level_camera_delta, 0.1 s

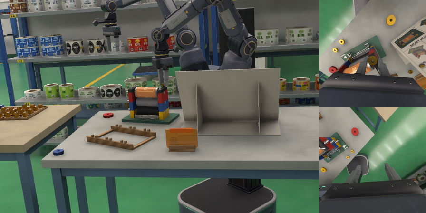R -267 243 2172, 0 100 0, -62 0 78, 70. L -11 385 1870, -1 100 0, 55 0 -84, 32. Base. Camera 565, -2 26 97, 100 8 0

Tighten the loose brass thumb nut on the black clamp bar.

R500500500500500500500 L500501499499445500500 B500500500
